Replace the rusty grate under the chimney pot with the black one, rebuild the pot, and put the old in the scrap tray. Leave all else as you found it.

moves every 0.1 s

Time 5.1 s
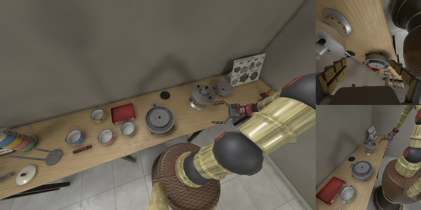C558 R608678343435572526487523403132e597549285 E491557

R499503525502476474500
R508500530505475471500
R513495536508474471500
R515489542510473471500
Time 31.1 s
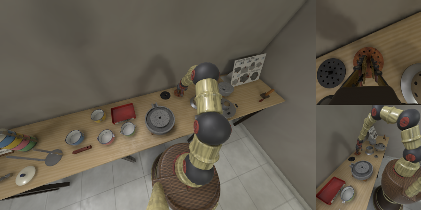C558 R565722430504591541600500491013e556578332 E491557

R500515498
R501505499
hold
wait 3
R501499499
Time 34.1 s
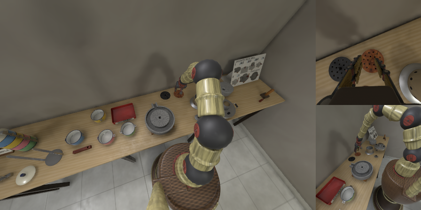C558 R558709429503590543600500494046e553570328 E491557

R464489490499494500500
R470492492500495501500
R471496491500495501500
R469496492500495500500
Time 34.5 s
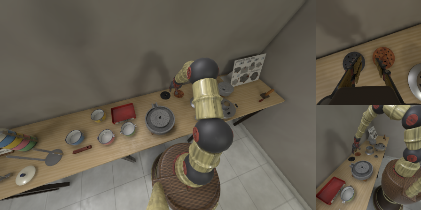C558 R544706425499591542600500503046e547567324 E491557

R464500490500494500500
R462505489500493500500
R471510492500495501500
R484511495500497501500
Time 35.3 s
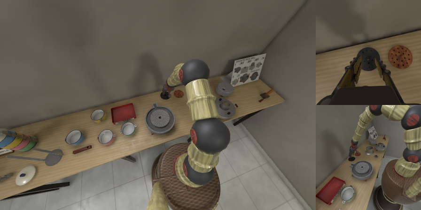C558 R528711422495591542599500512046e540568324 E491557

R500500501500500500486
R499508507
R498517512
R499523509
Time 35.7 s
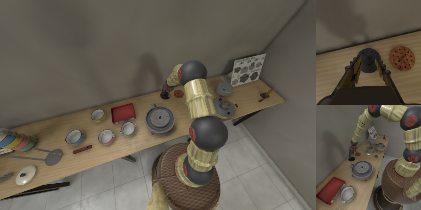C558 R528715425495591541599500512046e539572328 E491557

R500523504
R501519499
R501513498
R501505499
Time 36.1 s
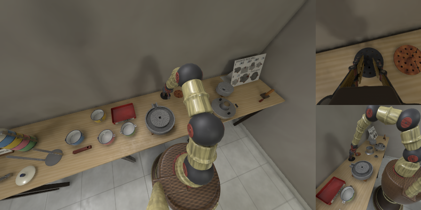C558 R527724425495591542599500512032e539578332 E491557

R501501499
hold
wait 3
R501497500
hold
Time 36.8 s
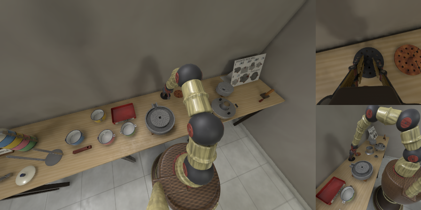C558 R527725426495591542599500512032e539579332 E491557

hold
hold
R501498499500500500468
hold
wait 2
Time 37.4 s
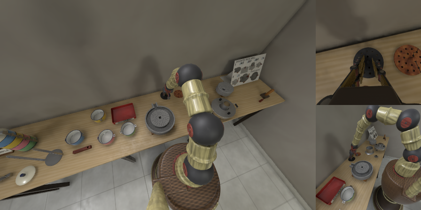C558 R528724426495591542599500512022e539579332 E491557

hold
hold
hold
hold
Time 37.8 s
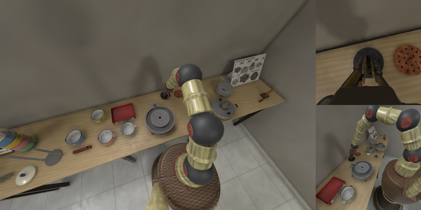C558 R528724426495591542599500512013e539579332 E491557

hold
hold
hold
hold
R502486499
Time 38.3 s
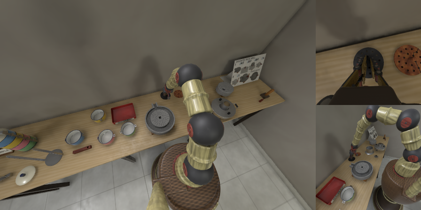C558 R528724425495591541599500512013e539579332 E491557

R505472498500501500500
R515458497501503500500
R528455491500504500500
R540461488500506500500
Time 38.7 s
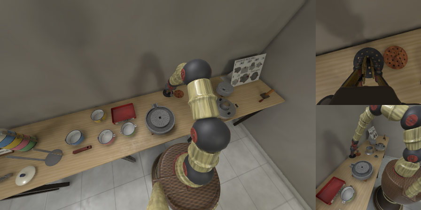C558 R536709423497591542600500508013e543569325 E491557

R547469487500507500500
R551477486500508500500
R552480486500509500500
R553483485500510500500
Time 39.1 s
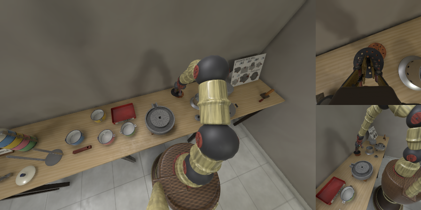C558 R554701418501591542600500497013e551560318 E491557

R554485485500510500500
R554486484500509500500
R554486485500509499500
R554486484500510499500
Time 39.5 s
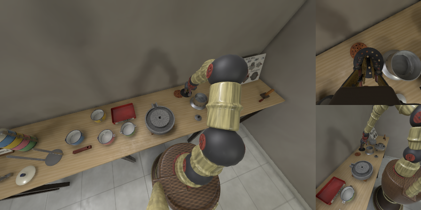C558 R576696412506591541599500484013e560556312 E491557

R554487484500510499500
R554489484500510500500
R553491484500510500500
R551497485501510499500
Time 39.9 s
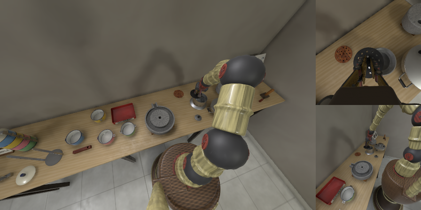C558 R601692404513591539595501468013e568554308 E491557

R545503487501509499500
R531510490500506499500
R516512495500503499500
R506509497
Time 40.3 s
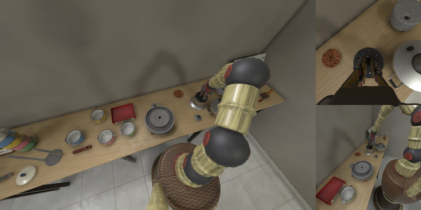C558 R612697401516591538592500461013e573557309 E491557

hold
hold
hold
hold
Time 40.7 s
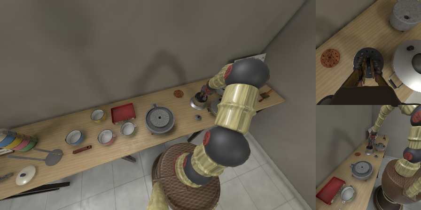C558 R613698401517591538592500461013e574557309 E491557

hold
R498497499
hold
hold
R499497499
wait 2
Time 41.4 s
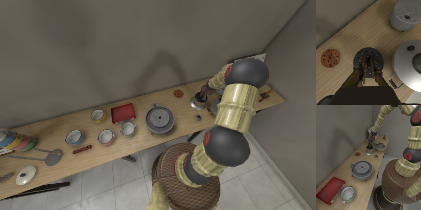C558 R613698401517591538592500461013e574557309 E491557

R499498499
R500500499
R500502499
R500503498
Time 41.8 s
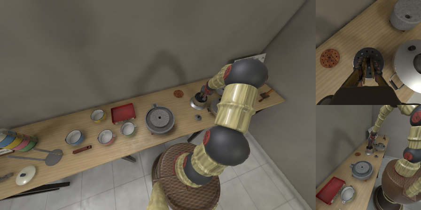C558 R613699401517591539592500461013e574558310 E491557

R499503498
R499502498
R499502499
R499503499
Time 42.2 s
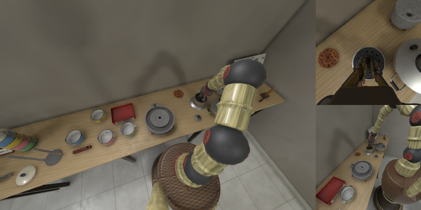C558 R613702401517591538592500461013e575559311 E491557

R500503498
R500502498
R499502499
R499502499
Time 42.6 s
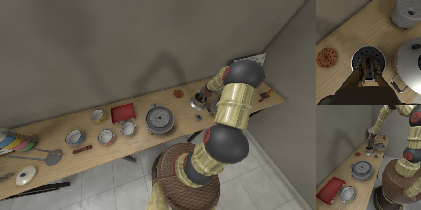C558 R613705401517591539592500461013e575561312 E491557

R499503498
R499503498
R499503498
R500502499
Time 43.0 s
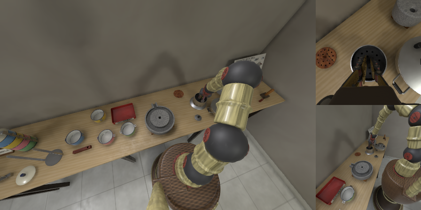C558 R613707401517591538592500461013e576562313 E491557

R500502499
R500502499
R499503498
R499501498
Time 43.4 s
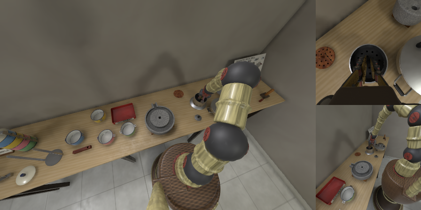C558 R613709401517591539592500461013e576564314 E491557

hold
hold
R500499499500500500519
hold
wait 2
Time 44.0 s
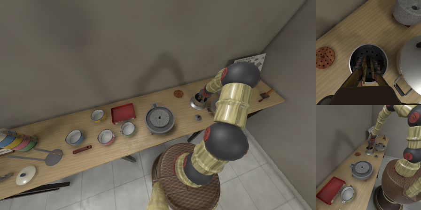C558 R613710401517591539592500461015e576564315 E491557

hold
hold
hold
hold
hold
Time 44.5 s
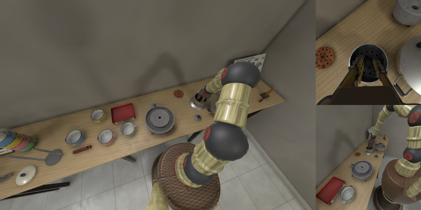C558 R613710401517591538592500461032e576564315 E491557

R499498499
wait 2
R500495499500500500540
R500482499500500500540
R500467498500500500540
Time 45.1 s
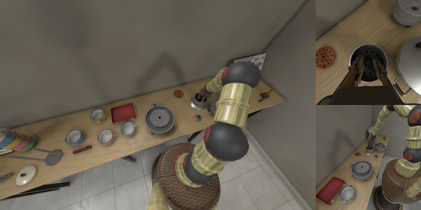C558 R613707401516591538592500461032e576563313 E491557

R504453496500501500540
R510449492500502500540
R522454487500504500540
R534464480500507500540
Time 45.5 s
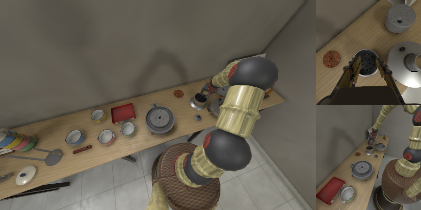C558 R618688398518591538591500458056e574552304 E491557

R541475476500509500538
R541482475500509500500
R534489478499507500500
R528491482499506500500
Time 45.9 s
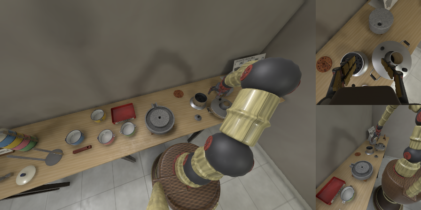C558 R634680389522591536585501448092e577548297 E491557

R531494480500507500500
R538494477500508499500
R542497473500509499500
R542500474500509499500
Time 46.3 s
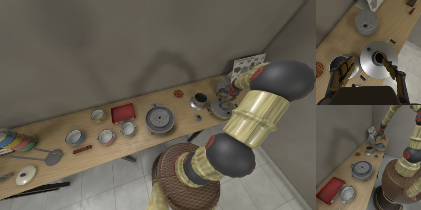C558 R649679380525591533579501438094e583548293 E491557

R532506479500507500500
R519510487499504500500
R507508494499502499500
hold
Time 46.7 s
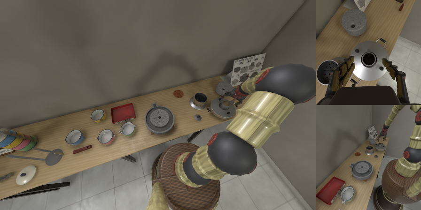C558 R659683374527591531574500433094e587551293 E491557

R499497498
hold
R501500499500500500486
R504509503
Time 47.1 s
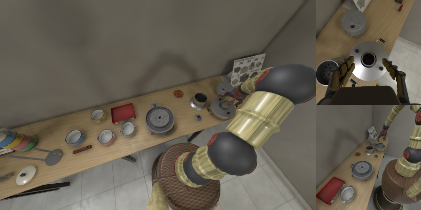C558 R659683374528591531574500433094e588551294 E491557

R506519505
R504524504
R501522501
R499516499
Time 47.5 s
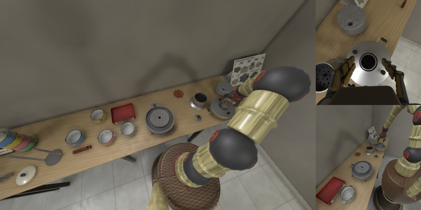C558 R661692376528591530574500433086e591556298 E491557

R498512498
R499506498
hold
hold
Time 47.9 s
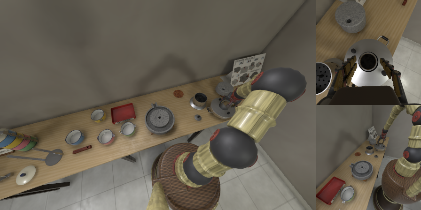C558 R661696375528591531574500433080e593558299 E491557

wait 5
R499498498500500500467
hold
hold
hold
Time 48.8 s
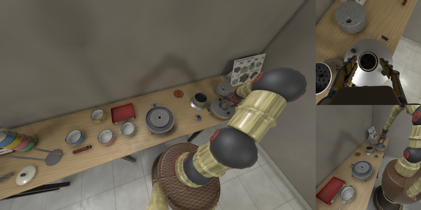C558 R661696375528591531574500433073e593558299 E491557

hold
hold
hold
hold
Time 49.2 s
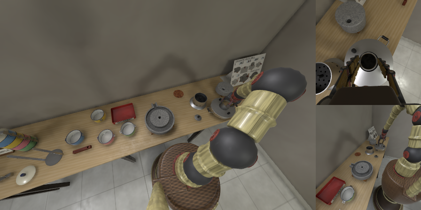C558 R661696375528591531574500433062e593558299 E491557

hold
R499498499
hold
hold
R499491499
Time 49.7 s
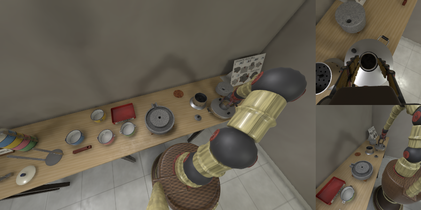C558 R661696375528591530574500433062e593558299 E491557

R499484499
R499473500
R497466500501499499500
R493458502
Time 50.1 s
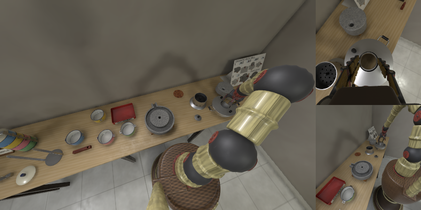C558 R660688375528591531575500433062e589554296 E491557

R488454505501498500500
R480455510500496500500
R473460513500495500500
R467468516500494500500
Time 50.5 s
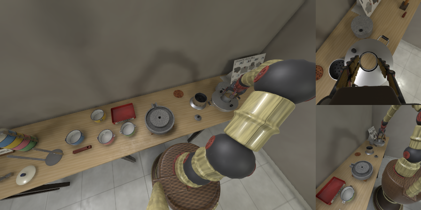C558 R651669380526591532578500438062e581546291 E491557

R464476517501493500500
R467483516501494500500
R472488513500494500500
R476493510500495500500
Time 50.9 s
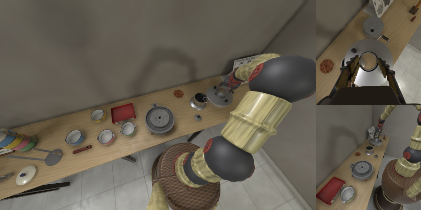C558 R639664387523591534584500445062e576543290 E491557

R478495510501496500500
R474495511501495500500
R469494514501494500500
R464495516500493500500
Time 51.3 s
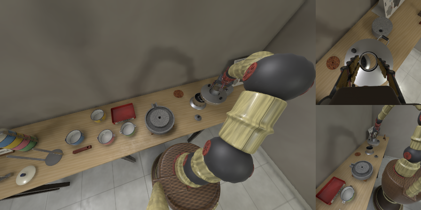C558 R629663392521591536587500451062e572542290 E491557

R463498517500493500500
R467501515500493500500
R473503512501494500500
R482506507
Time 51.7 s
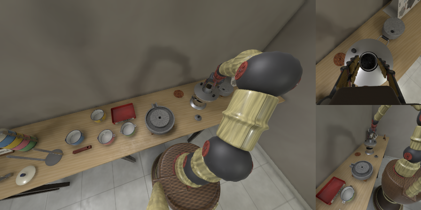C558 R614665400517591538592500460062e568543293 E491557

R489507503501498500500
R495503500
R498498500
R499496499500500500500
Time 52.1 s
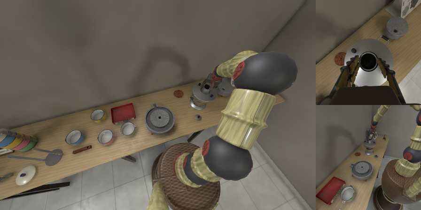C558 R613667400516591538592500461062e568544295 E491557

hold
R499497498
R499499498
R499501499500500500500
R499503499499500500500
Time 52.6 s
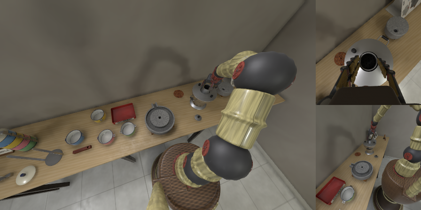C558 R613668401516591538592500461062e568544295 E491557

R499503499
R499502499
R499501499500500500500
R499502498
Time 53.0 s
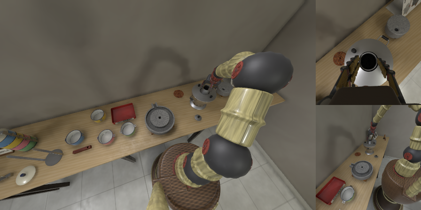C558 R613671401516592537592500461062e569545297 E491557

R499503498
R499503498
R499502498
R499502498
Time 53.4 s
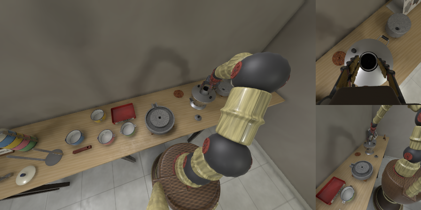C558 R613673401516592537592500461062e569546298 E491557

R499501498
hold
hold
R499500499500500500518
hold
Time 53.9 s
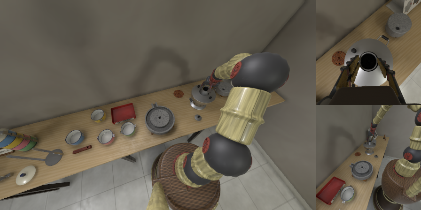C558 R613674401516592537592500461062e570546299 E491557

hold
hold
hold
hold
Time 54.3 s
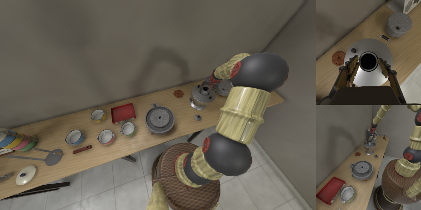C558 R613675401516592537592500461070e570547299 E491557

hold
hold
hold
hold
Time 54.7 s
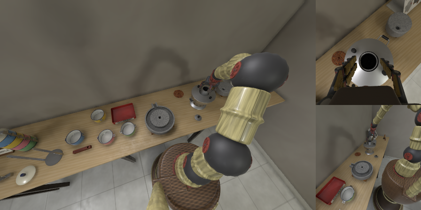C558 R613675401516592537592500461080e570547299 E491557

R499485498500500500470
R498473496
R496473487
R494486474500501500500
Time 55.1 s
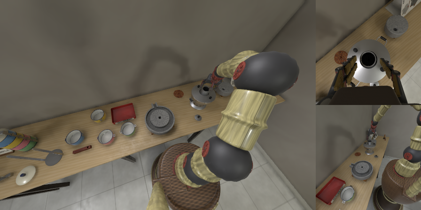C558 R612667397516591537592500461076e568543294 E491557

R492500463
R490512456500502500500
R490517458
R491516465499501500500
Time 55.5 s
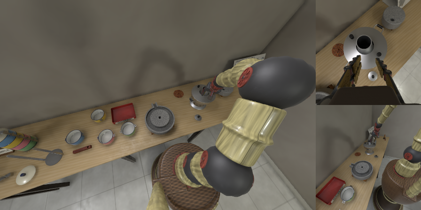C558 R608672381517591537591500459050e565540284 E491557

R493516471499501500500
R493517472499502500500
R492523467
R491529462500502500500
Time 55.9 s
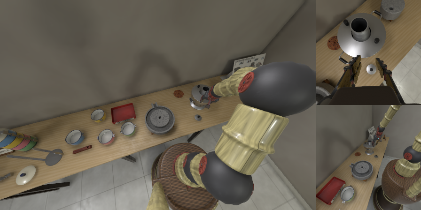C558 R605681368518592536590499457050e563540280 E491557

R492537462
R493540467500502500500
R495544475
R496543483
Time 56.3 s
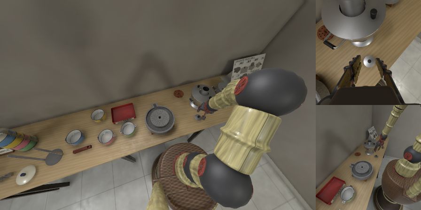C558 R602700356518592536589500455050e565545283 E491557

R498536490
R499524494500501500500
R500511497
R500502498
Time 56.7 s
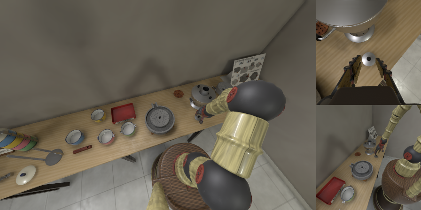C558 R601709354518592536589500454050e566555284 E491557

hold
hold
hold
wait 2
R501498499
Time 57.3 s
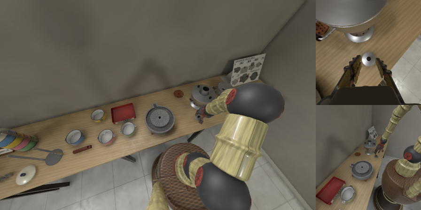C558 R601709354518592536589500454050e565556283 E491557

hold
hold
hold
R503510503500500500488
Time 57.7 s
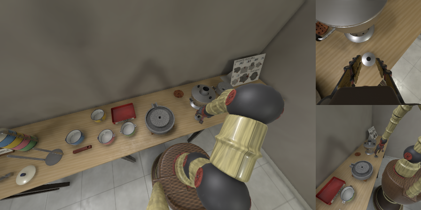C558 R602709354518592536589500454050e565556282 E491557

R505520507
R504525505
R502522502
R500518498
